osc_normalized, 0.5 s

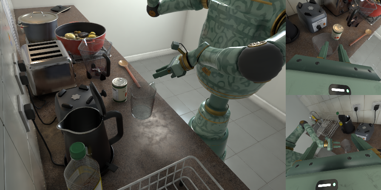R 344 -186 1442, 47 77 -43, 75 -61 -27, 110. L 388 -14 1134, 60 -53 -60, -68 -74 -3, 31. Camera 741 645 1588, -32 -72 -61, -93 36 6

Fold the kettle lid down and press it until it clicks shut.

[0.000, 0.000, 0.000, 0.000, 0.000, 0.000, -1.00, 0.574, 0.387, 0.227, -0.015, 0.042, 0.565, 0.37]
